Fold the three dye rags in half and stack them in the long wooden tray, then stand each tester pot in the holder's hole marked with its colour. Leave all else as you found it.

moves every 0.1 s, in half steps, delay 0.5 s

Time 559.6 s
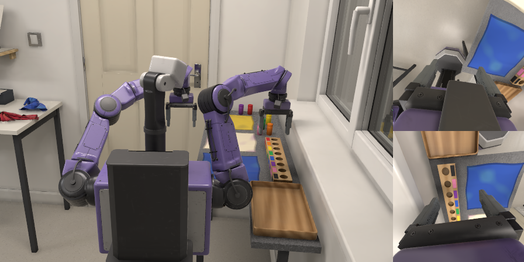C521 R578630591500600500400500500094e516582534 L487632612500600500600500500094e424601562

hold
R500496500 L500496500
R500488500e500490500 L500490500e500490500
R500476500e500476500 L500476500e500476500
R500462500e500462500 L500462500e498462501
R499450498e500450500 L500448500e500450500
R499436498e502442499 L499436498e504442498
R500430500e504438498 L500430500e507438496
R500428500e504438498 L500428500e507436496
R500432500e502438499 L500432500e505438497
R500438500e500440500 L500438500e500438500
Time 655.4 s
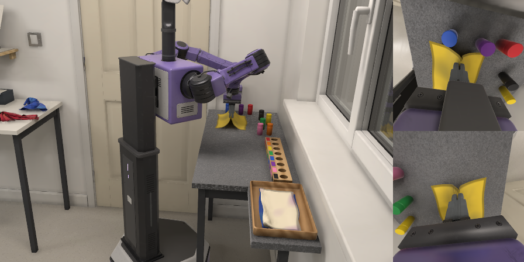C521 R551659733501600500401501510002e568570658 L558659781500600500599500489002e477581787

R480440472e494464469 L479440470
R475446466e495464466 L475444466
R472454465e495468466 L472454465
R472460465 L472460465
R476472472 L476472472
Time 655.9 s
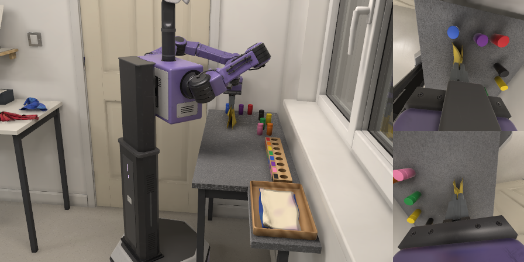C521 R550646731501600500400501510002e567563654 L556646778500600500599500489002e475574787

R481480478 L482480480
L489488488
hold
hold
hold
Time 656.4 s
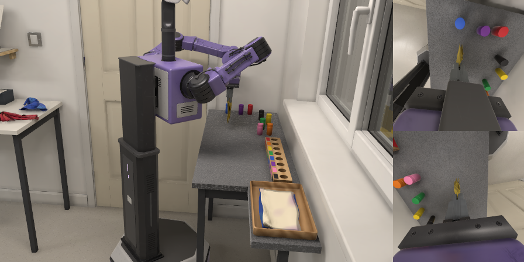C521 R545638725501600500400501510002e566557648 L552638773500600500599500489002e470569787

hold
hold
hold
hold
B499500502
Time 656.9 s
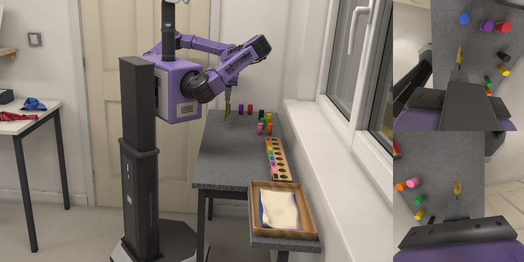C521 R544636723500600499401501510002e566556647 L550636771499600500599501489002e469568787

B495500509
B487500522
B478499535
L491498500 B470499544
B464499551
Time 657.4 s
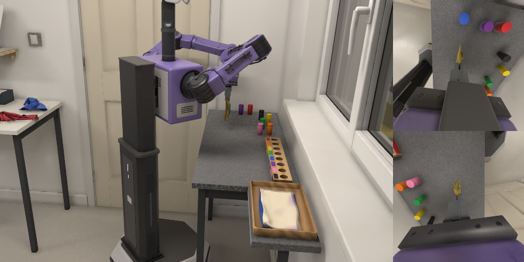C521 R544636723500600499400501510002e566556647 L550636771499600500599501489002e469568787

R496498497 L496498497 B459499560
B456498569
B454498574
L496498500 B453498576
R497498499 B455498574
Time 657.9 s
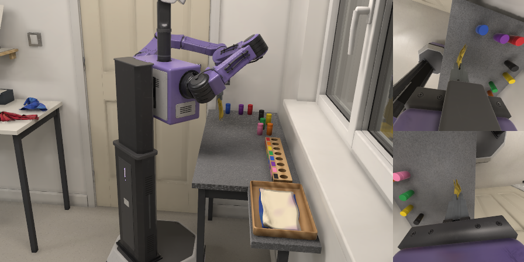C521 R525636729501600499400501495002e558556656 L524636777499600499600501504002e442568780

B458498570
B463499563
B469499552
L504502503 B476500541
R504502503 L504502503 B484500528
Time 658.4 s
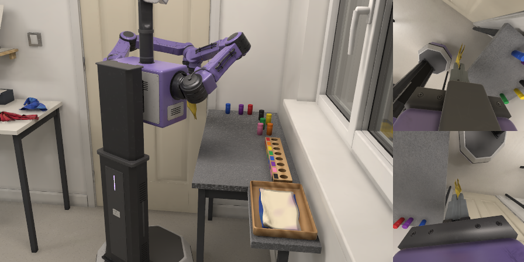C521 R492636728501600499404501471002e540556667 L480636775500600499596501528002e395568756

L505502502 B492501514
R505502502 L508502502 B498501503
B501501495
B501501488
B500501480
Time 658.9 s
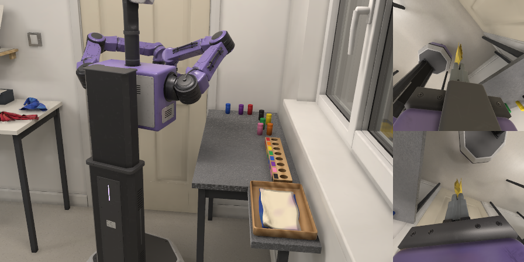C521 R466636722501600500412501453002e528556671 L445636765500600499589500546002e369568734

B500501472
R503498496 L503498496 B500501464
B500501457
B500501451
B500501445
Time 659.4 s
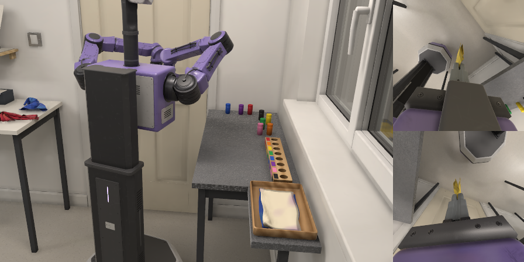C521 R469636721501600500411500455002e529556668 L449636765500600499589501545002e372568735

B500501439
B500501434
B500501429
R502500499 L502500499500502500500 B500501425
R502500499500502500500 B500501421
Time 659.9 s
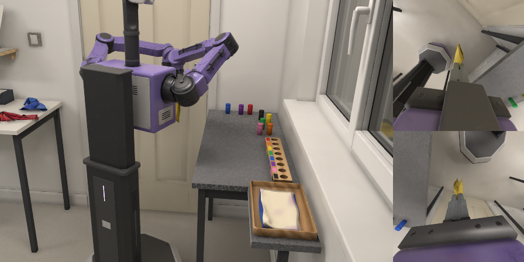C521 R482636715501600500405500468002e534556652 L468636761499600499595501532002e390568743

R501500497 B500501418
B500501414
B500501411
B500501410
L501500497 B500501409
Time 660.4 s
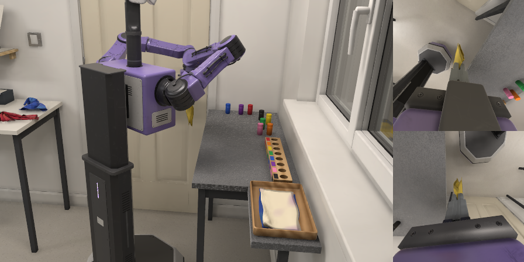C521 R501636699500600500400500491002e537556625 L499636747499600499600501508002e420568749

B501501408
B501501407
B501501407
B500501408
B500501410
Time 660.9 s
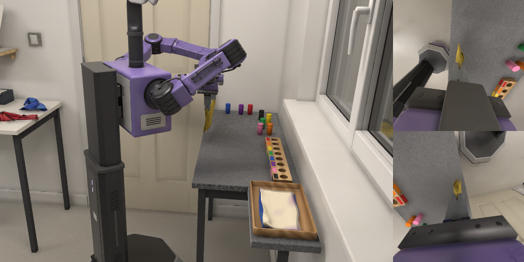C521 R521636671500600499403500525002e531556592 L534636717499600500597501474002e457568746

L498498501 B500501413
B501501416
B501501418
B501501421
B501501425
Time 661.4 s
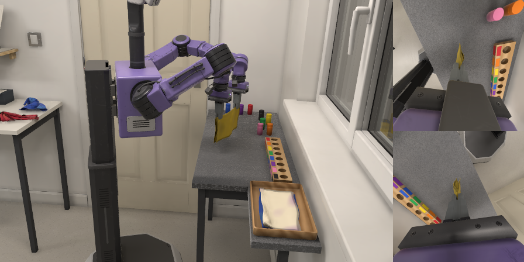C521 R529636643500600499414500552002e514556562 L556636683499600500585501448002e493569730

B501501431
B501501436
L499500503 B500501441
B500501447
B501501453
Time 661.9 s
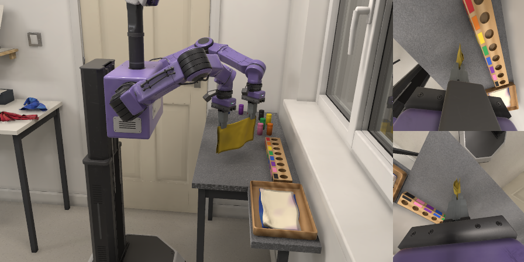C521 R529636611500600499435500576002e493556540 L567636641499600500565501424002e519568709

R499500503 B501501460
B501501465
L501500502 B500501472
B501501480
L499498503 B501501487
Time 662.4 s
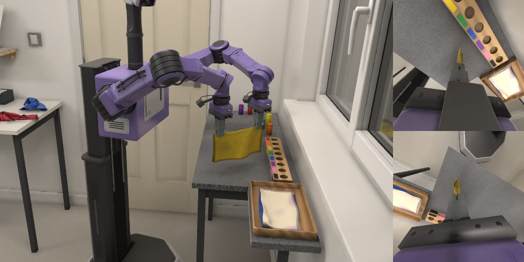C521 R524636591500600499451500587002e474556529 L566636614499600500548501413002e533568689

R501498502 L500500504
L502500504
hold
hold
hold
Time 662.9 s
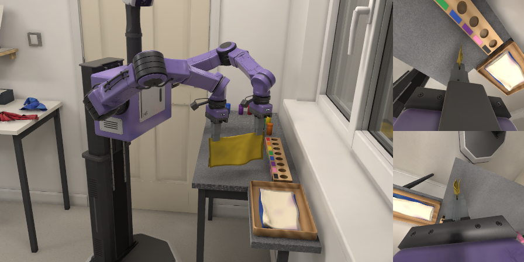C521 R520636584500600499459500591002e465556526 L565636602499600501541501409002e538568680

hold
B500500500
hold
hold
hold
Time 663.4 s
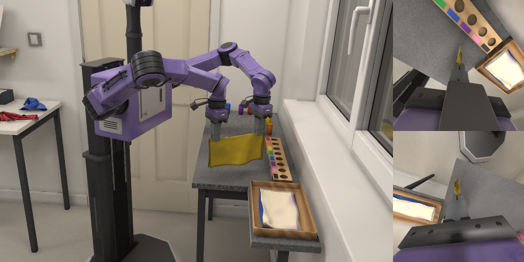C521 R521636583500600499459501591002e465556526 L565636601499600500540501408002e539568679

R503500494499498498500 L501500497499498498500
R506500485497496499500 L502500495496496497500
R514500467494490497500 L504500486494490497500
R522500452490484494500 L506500478488484495500
R531500435486478492500 L511500471485478493500
R537500423484474491500e489514476 L515500465484474491500
R543500415483472489500e489518472 L515500460482472487500
R545500412482472487500 L515500457482470487500
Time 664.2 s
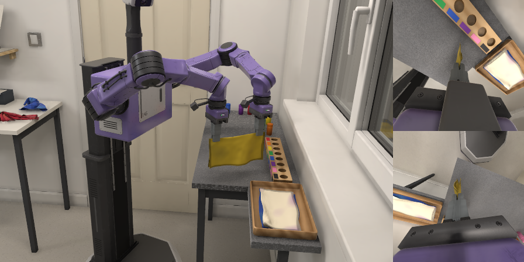C521 R521636581500600498458502591002e465556525 L565636601500600499542499409002e539569680

R545500412482472487500 L514500456481470485500
R546502413483472486500 L514500456481470485500
R546502413483470486500 L514500456481470485500
R549502414482470485500e484526466 L516500455482470485500
R549500414482468485500e483530464 L514500451482468485500
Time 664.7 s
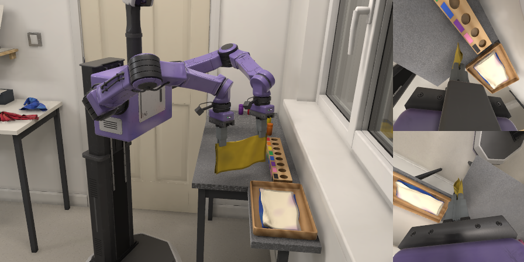C521 R528636568507599490444512582002e463558521 L568636594507599490555488417002e539570679

R551500415484470484500 L513500449484468484500
R552500417484470484500 L512500450484468484500
R553500418485470481500 L512500450486470483500
R554502420485468481500 L512500450486470483500
R557502421487468480500e479538466 L513500449488470482500
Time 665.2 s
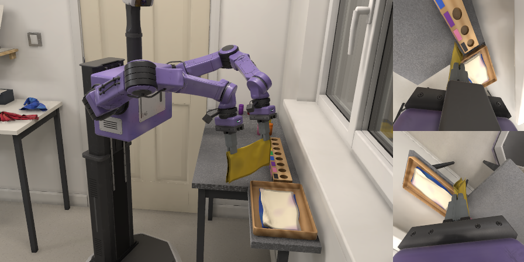C521 R537636552518597482432526568002e460562515 L571636586519596481568474432002e540571677

R557502421487470480500e480540468 L515500448487470480500
R557502421488470479500e480542468 L518502449488470479500
R559502424488470479500e483540473 L521502450488470479500
R562502425489470476500e484540475 L525502450490470478500
R564504429489470476500e488540479 L525504450490470478500
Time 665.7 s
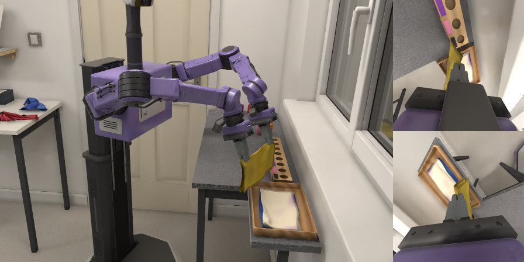C521 R548637536534591478423541549002e457568509 L573637576534591478577459451002e540571670

R566506430491472475500e492542481 L527504449491472475500
R567506431491472475500e497540486 L527506449491472475500
R569506435494472476500e500544488 L527508449491472475500
R571508438494474476500 L527508449494474476500
R573510442494476476500 L529510450495476478500
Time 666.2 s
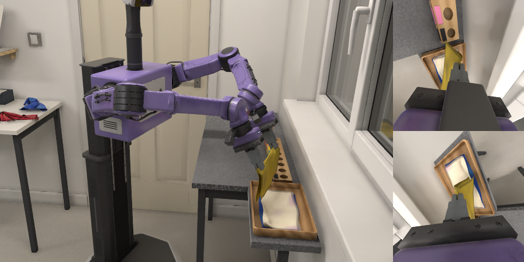C521 R558637523549585480421553533002e454575504 L577637567549585480579447467002e538572659

R575514445495478478500 L533512452495478478500
R579516452496482480500 L538516457496482480500
R577518462497486481500 L544518464497486481500
R571518472498490483500 L547518474497490486500
R557514483498492488500 L543516483499492489500
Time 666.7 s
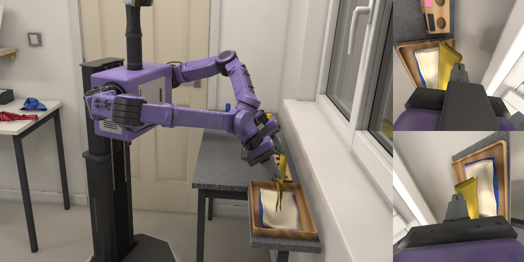C521 R571639511563576486426565517002e455583503 L582639558564576486574435484002e534574645

R543510490 L533512489
R525506496
hold
L503500501499500498500
R501500502501500497500 L500500500
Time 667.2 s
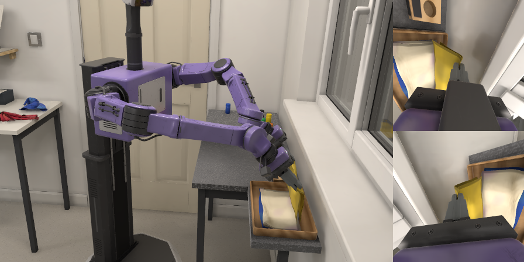C521 R585642503573568491432573508002e462590506 L591642551573568492568427492002e530581634

hold
hold
hold
R500498500
hold
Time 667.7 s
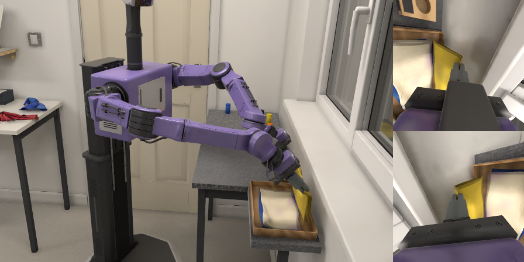C521 R587643503574567492433574507002e464592508 L592643551574567492567426493002e529583633

hold
hold
hold
hold
hold
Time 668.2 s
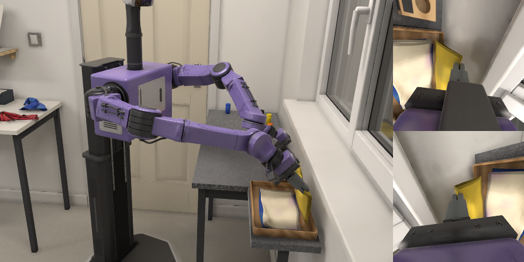C521 R587643503574567492434575507002e464592508 L592643551574567492567426493002e529583633

R503502501 L503502501
R504506500 L504506500
R507514501500498500500 L507514501
R509522500e508520507 L510522501
R505530502e507520505 L505530502
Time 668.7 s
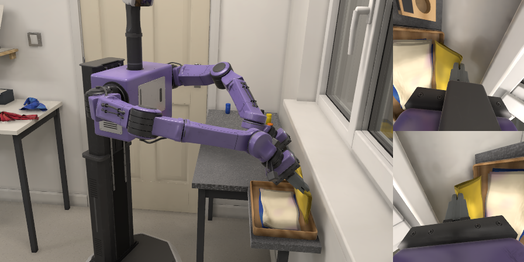C521 R587643503574567492434575507002e464592508 L592643551574567492567426493002e529583633

R496534502e502518499 L498536501499498498500
R486538503e492514490 L488538502
R477536504498500501500e486508487 L477538504
R470534503e481506481 L471532505500500500500
R465530503499500503500 L466530505501500502500
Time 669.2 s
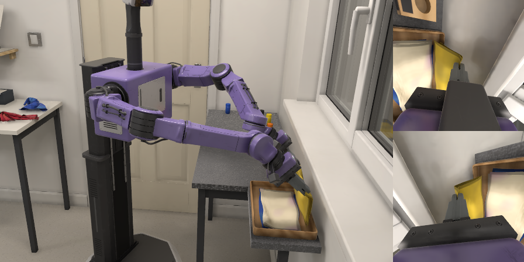C521 R589646503574567493434574507002e465594509 L594646551574567492567426493002e529585632

R462528505500500504500 L462528505500500504500
R459526504501500506500 L459526504501500506500
R459526504501500506500 L459526504501500506500
R459526504501500506500 L459526504502500508500
R462528505501500506500 L462528505
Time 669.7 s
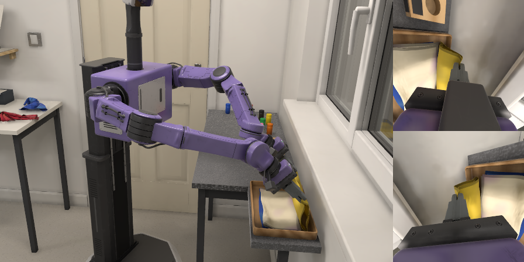C521 R584653503574567492433574507002e463596507 L589653551574567492567426493002e529587632

R462530505500500509500 L462530505500500509500
R463530504 L463530504
R463530504499500507500 L462532505499500507500
R462532505501498506500 L462530505501500506500
R462530505501498506500 L461530503501500506500
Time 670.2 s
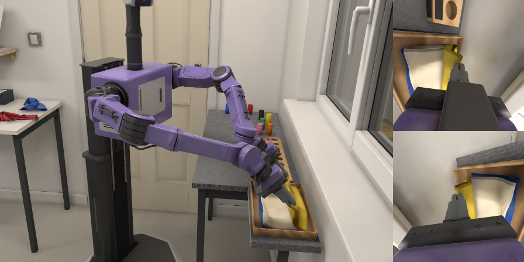C521 R577657504571570493431572507002e458595503 L582657552571570493569428493002e530587632

R461530503501500506500e476508486 L461528503501500506500
R459528504501500506500e474508487 L461528503501500506500
R462526505501500506500e477508487 L463526504
R466522505 L466522505500500504500
R474516503 L472518504
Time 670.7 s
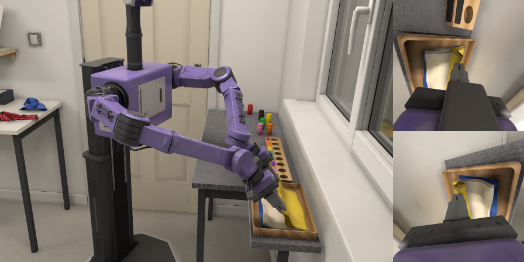C521 R570663505568573493427568507002e454595501 L575663553568573493573432492002e530588632

R480512502499500503500 L481512503
L489508501
hold
hold
hold
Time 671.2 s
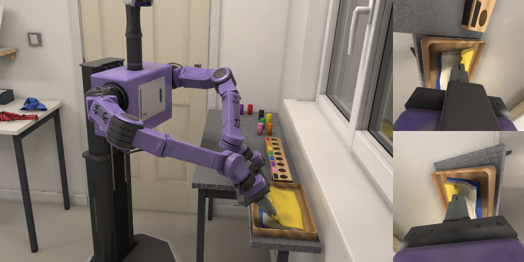C521 R564668505566575494425566508002e450596499 L569668553566575493575434492002e530589632

hold
R500500500500500500514 L500498500500500500514
hold
hold
hold
hold
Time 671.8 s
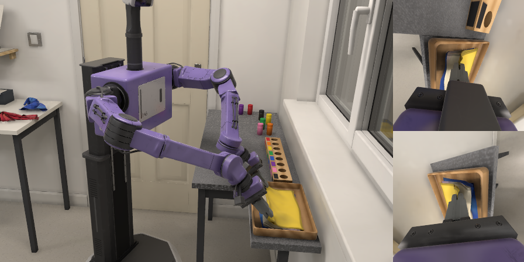C521 R563668506565576493425565507002e449596499 L568669553566575493575434492002e530589632

hold
R498498501 L498498501
R494494501 L494496501
R488488502 L488490502499500503500
R479482503501500502500 L479480503
R470472503 L470470503500500504500
R463464504502500504500 L463462504501500506500
R459458504501500506500 L459456504502500508500
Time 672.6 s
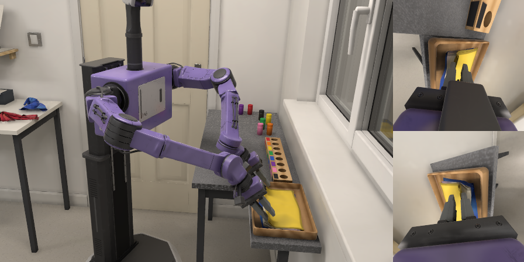C521 R562668506565576493425565507016e449596498 L567668553566575493575434492016e530589632

R457454505500500509500 L457454505501500511500
R457454505502500512500 L457452505502498512500
R457452505501500515500e467480490 L457450505501500515500
R459454504501500515500e471478493 L459452504501500515500
R461456503501500515500e477480495 L462456505501500515500
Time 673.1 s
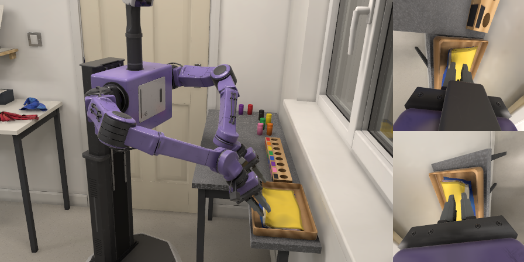C521 R557663506564577494424564508016e444593496 L562663554563577493577436492016e530584633

R468462504500500513500e485482497 L468462504502500512500
R477470504501500511500 L477472504501500511500
R486482503500500509500 L485482501
L493490499500500504500
hold
